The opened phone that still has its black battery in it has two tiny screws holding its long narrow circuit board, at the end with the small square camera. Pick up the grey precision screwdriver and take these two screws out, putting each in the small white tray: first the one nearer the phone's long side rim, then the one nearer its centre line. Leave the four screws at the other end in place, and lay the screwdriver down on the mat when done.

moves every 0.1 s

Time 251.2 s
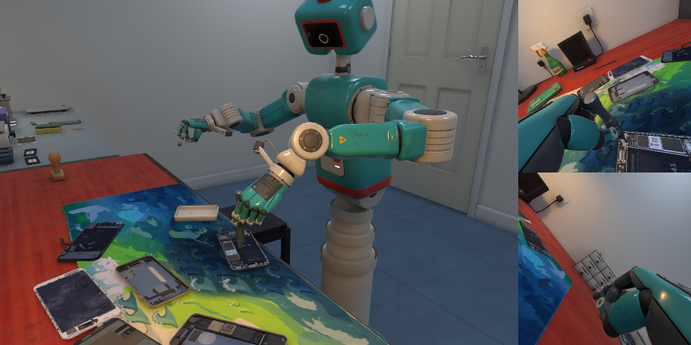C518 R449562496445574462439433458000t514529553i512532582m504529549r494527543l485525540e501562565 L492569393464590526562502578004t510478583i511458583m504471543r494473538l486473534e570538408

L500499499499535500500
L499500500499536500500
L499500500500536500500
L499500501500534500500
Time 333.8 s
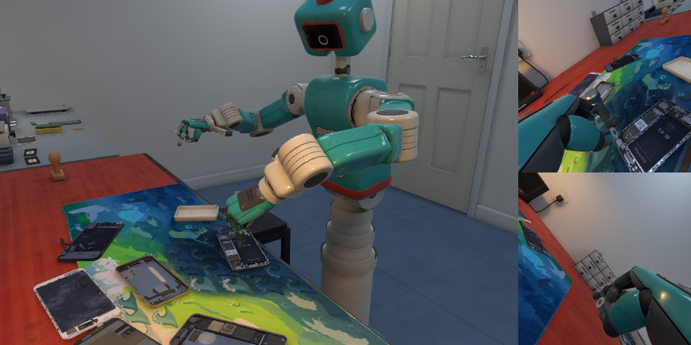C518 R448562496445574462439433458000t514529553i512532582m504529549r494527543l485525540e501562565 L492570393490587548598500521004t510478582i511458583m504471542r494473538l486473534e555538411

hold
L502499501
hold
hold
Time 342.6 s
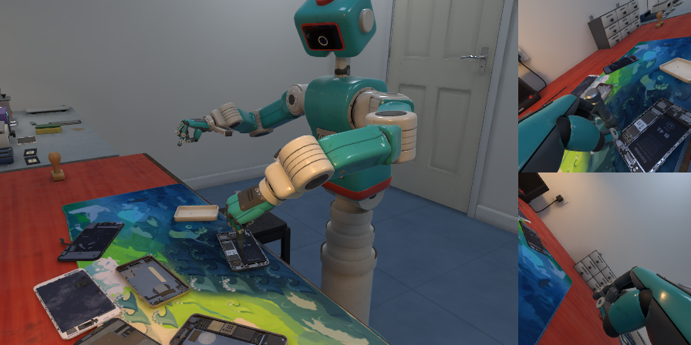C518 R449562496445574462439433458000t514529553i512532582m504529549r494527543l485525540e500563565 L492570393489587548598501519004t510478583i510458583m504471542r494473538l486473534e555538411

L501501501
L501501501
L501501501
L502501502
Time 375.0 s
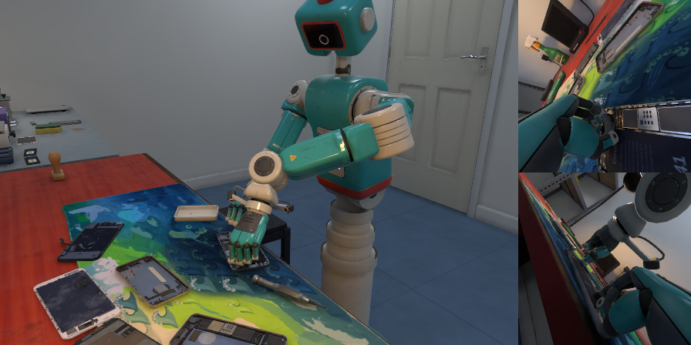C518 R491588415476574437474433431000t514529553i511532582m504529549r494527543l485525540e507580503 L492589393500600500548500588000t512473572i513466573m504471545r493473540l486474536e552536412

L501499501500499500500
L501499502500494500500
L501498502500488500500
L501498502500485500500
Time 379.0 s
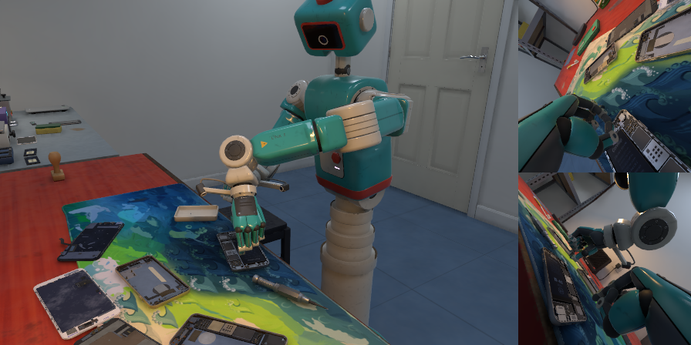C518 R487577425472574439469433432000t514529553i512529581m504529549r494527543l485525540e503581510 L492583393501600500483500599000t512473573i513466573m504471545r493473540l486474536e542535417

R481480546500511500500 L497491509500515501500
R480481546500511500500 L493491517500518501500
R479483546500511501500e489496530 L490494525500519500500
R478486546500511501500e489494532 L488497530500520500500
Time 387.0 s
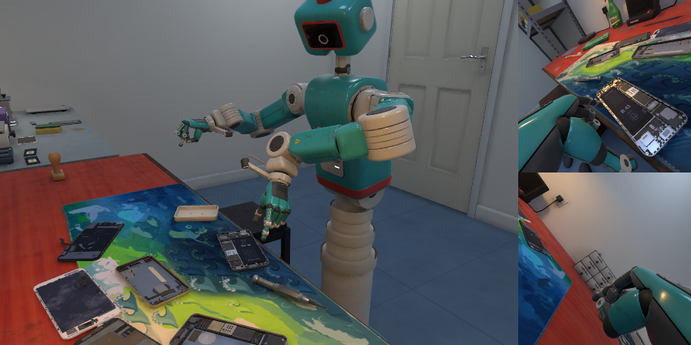C518 R449563496444574462439432458000t514529553i512529581m504529549r494527543l485525540e501563565 L501584414458591491478500598047t510507580i510431580m504471549r493473544l486475540e554537411

L513511482500489500500
hold
hold
hold
hold
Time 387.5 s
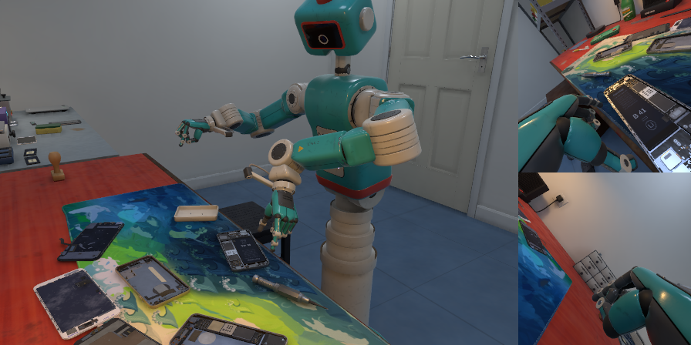C518 R449563496444574462439432458000t514529553i512529581m504529549r494527543l485525540e501563565 L503586411459591488472500596047t510507580i510431580m504471549r493473544l486475540e556539411

hold
hold
hold
L500499501
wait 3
L501503499
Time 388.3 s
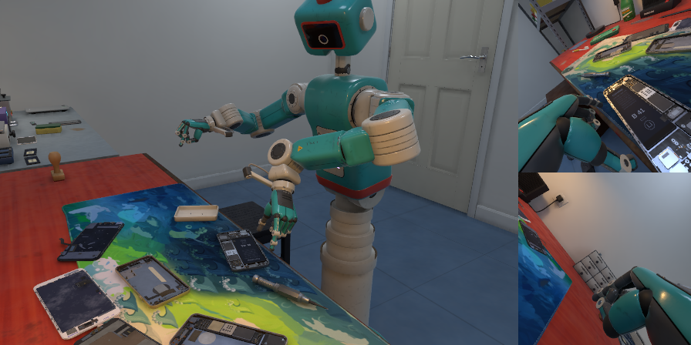C518 R449563496444574462439432458000t514529553i512529581m504529549r494527543l485525540e501563565 L502586411459591488472500596047t510507580i510431580m504471549r493473544l486475540e556539411

L500506499
L498505499500499500500
L496502499
L495500498
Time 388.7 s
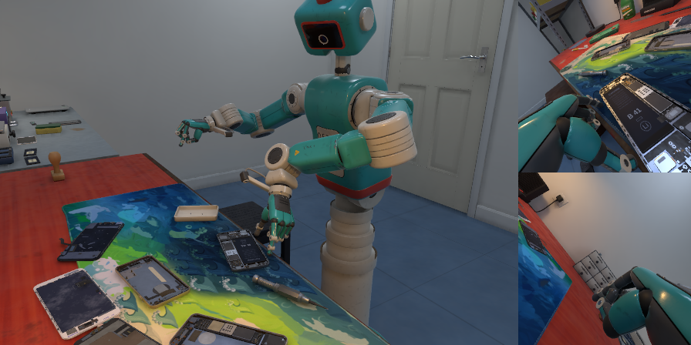C518 R449563496444574462439432458000t514529553i512529581m504529549r494527543l485525540e501563565 L501588411459591488471500596047t510507580i510431580m504471549r493473544l486475540e554540411

L495499498500498500500
L493499497500496500500
L490500497500495500500
L487500496500493500500
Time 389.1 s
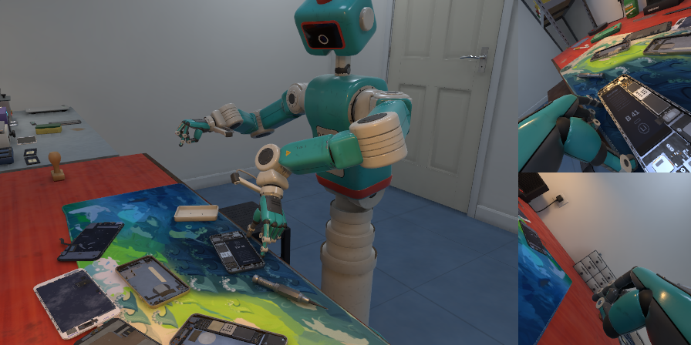C518 R449563496444574462439432458000t514529553i512529581m504529549r494527543l485525540e501563565 L497588409460591485465500594047t510507580i509431580m504471549r493473544l486475540e551540412

L486499496500492500500
L485499495500491500500
L484499494500491500500
L484499494499491500500
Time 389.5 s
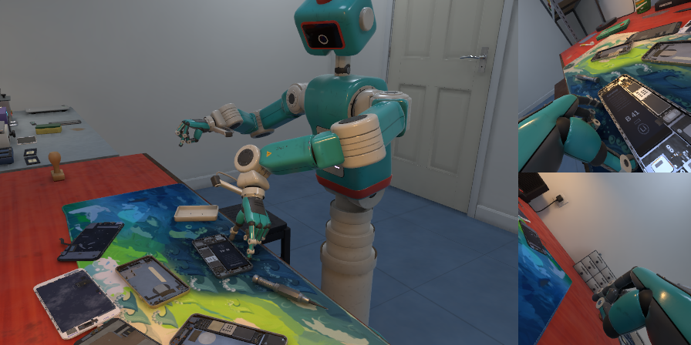C518 R449563496444574462439432458000t514529553i512529581m504529549r494527543l485525540e501563565 L490588407463591480453500588047t510507580i509431580m504471549r493473544l486475540e544541416

L484499495499491501500
L484499495500492501500
L485499494500492500500
L487500494500492500500
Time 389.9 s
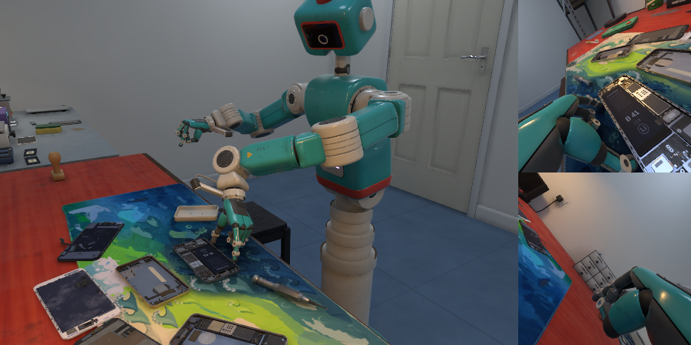C518 R449563496444574462439432458000t514529553i512529581m504529549r494527543l485525540e501563565 L483588404466591476442500582047t510507580i509431580m504471549r493473544l486475540e536543422

L489500496500493500500
L492499497500495500500
L495499498500497501500
L498499498
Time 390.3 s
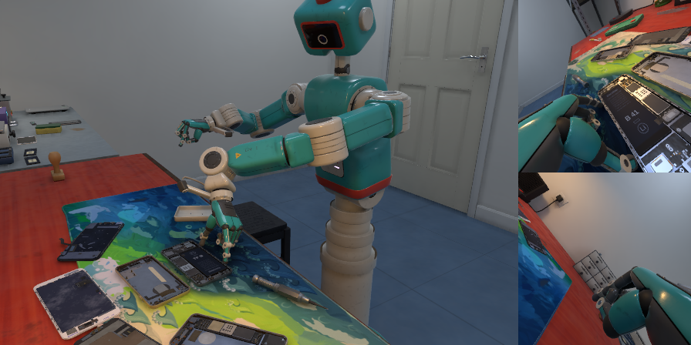C518 R449563497444574462439432458000t514529553i512529581m504529549r494527543l485525540e501563565 L479588403467591474437500578047t510507580i509431580m504471549r493473544l486475540e531544428

hold
L502499500
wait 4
L504499500
hold
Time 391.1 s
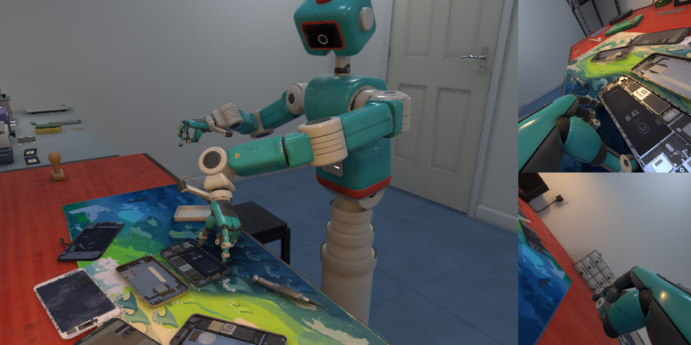C518 R449563497444574462439432458000t514529553i512529581m504529549r494527543l485525540e501563565 L479588403467591474437500578047t510507580i509431580m504471549r493473544l486475540e530544428

hold
hold
L509488504499501499500e504490494
L516477507498504498500
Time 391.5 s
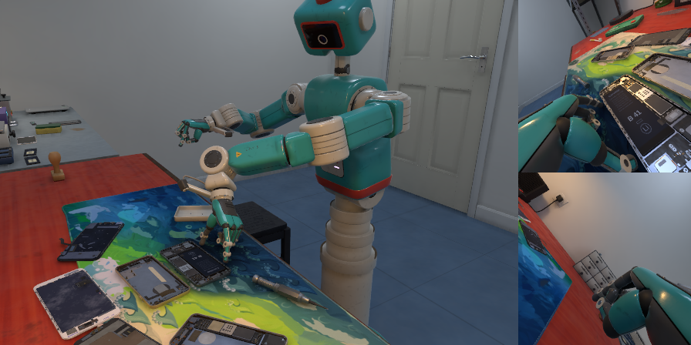C518 R449563497444574462439433458000t514529553i512529581m504529549r494527543l485525540e501563565 L480586403467591473438501578047t510507580i510431580m504471549r493473544l486475540e532543426

L517476505496508497500
L514482502494512495500
L512486500493515494500
L511487500493515494500
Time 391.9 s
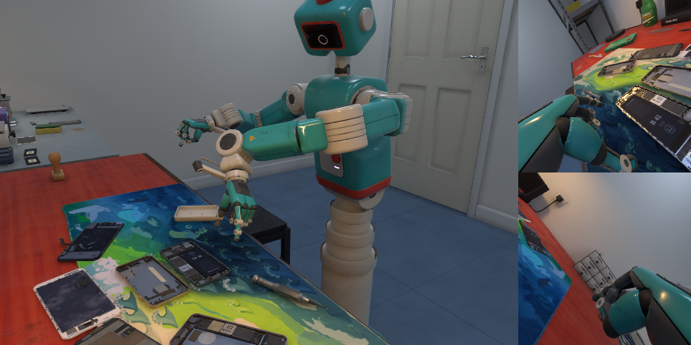C518 R449563497444574462439432458000t514529553i512529581m504529549r494527543l485525540e501563565 L486578404469590471452511587047t510507580i510431580m504471549r493473544l486475540e538537420

L511487500493515494500
L512486500493515494500
L512487499493515494500
L511487499492515494500
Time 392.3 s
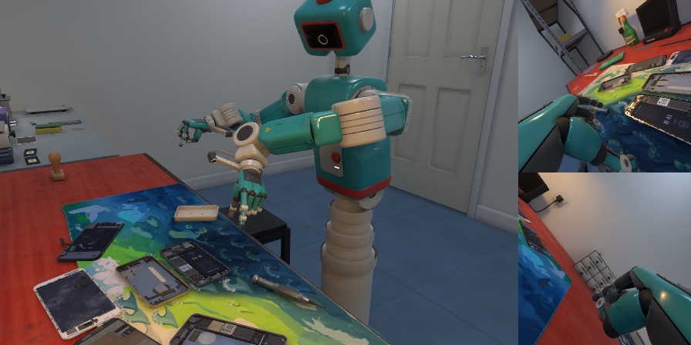C518 R449563496444574462439432458000t514529553i512529581m504529549r494527543l485525540e501563565 L490573404470590469473523593047t510507580i510431580m504471549r493473544l486475540e544533416

L511487500492515494500e514488495
L511486500493515494500
L512486500493515494500
L512487500493515494500
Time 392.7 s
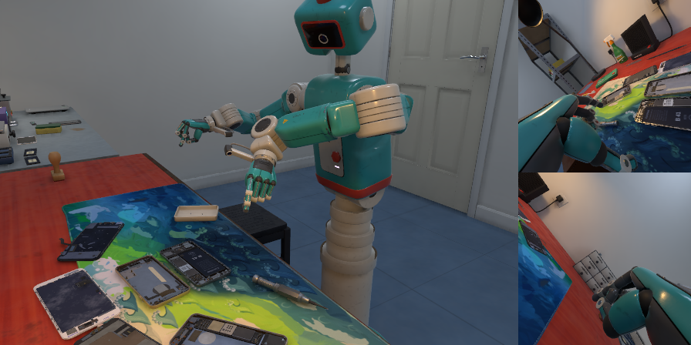C518 R449563496444574462439432458000t514529553i512529581m504529549r494527543l485525540e501563565 L494567404470589465497535594047t510507580i510431580m504471549r493473544l486475540e551528413

L511487500493515494500
L511487500493515495500
L511487500493515495500
L512487500493515494500
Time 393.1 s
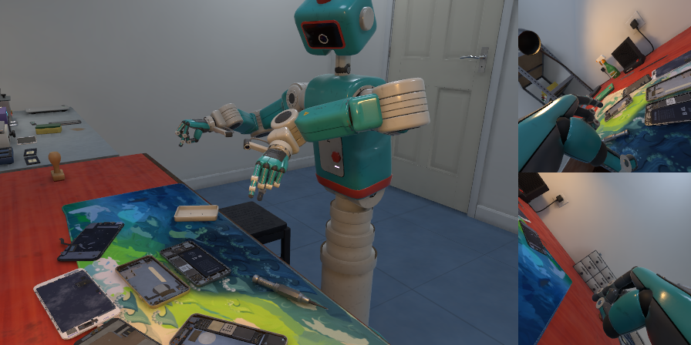C518 R449563496444574462439432458000t514529553i512529581m504529549r494527543l485525540e501563565 L499562404470588463520544587047t510507580i510431580m504471549r493473544l486475540e560526411

L512487500493515494500
L511487500493514494500
L507491500495509496500
L503497500
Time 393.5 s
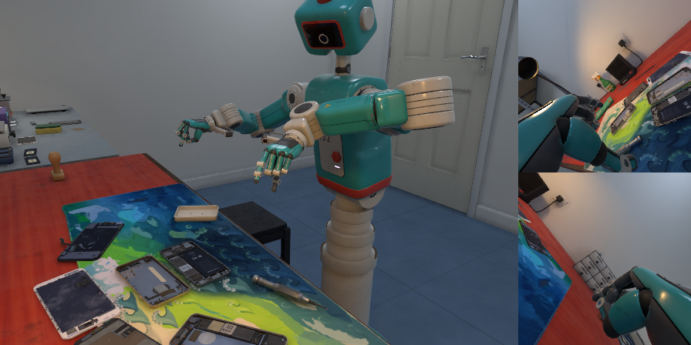C518 R449563496444574462439432458000t514529553i512529581m504529549r494527543l485525540e501563565 L503557404469587460540549577047t510507580i510431580m504471549r493473544l486475540e568525410

L501500500500500500500
hold
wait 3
L500499500
hold
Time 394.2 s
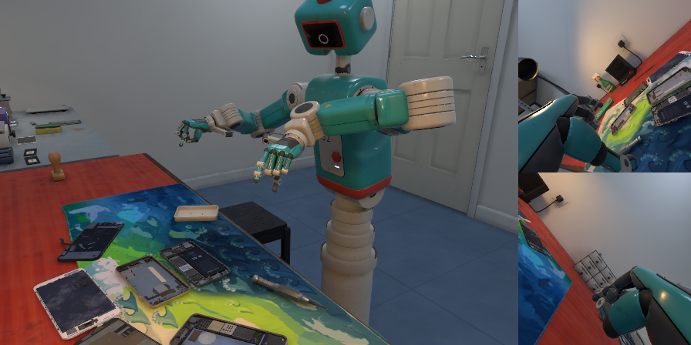C518 R449563496444574462439432458000t514529553i512529581m504529549r494527543l485525540e501563565 L502557404469587460540549577047t510507580i510431580m504471549r493473544l486475540e568525410

hold
hold
hold
hold
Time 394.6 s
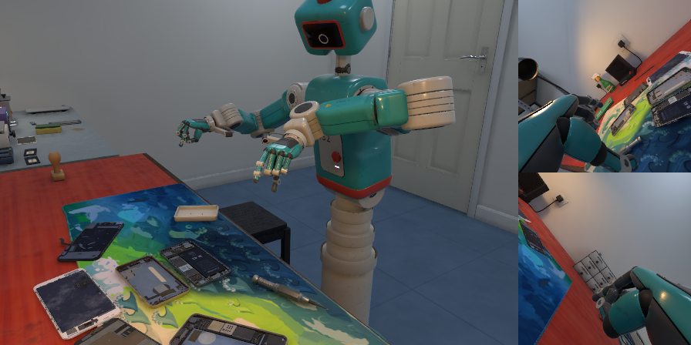C518 R449563496444574462439432458000t514529553i512529581m504529549r494527543l485525540e501563565 L502557404469587461540549577047t510507580i510431580m504471549r493473544l486475540e568525410

hold
hold
hold
hold
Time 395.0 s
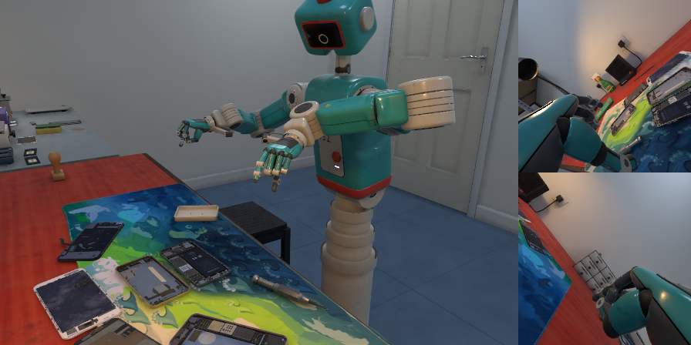C518 R449563496444574462439432458000t514529553i512529581m504529549r494527543l485525540e501563565 L502557404469587461540549577047t510507580i510431580m504471549r493473544l486475540e568525410

done
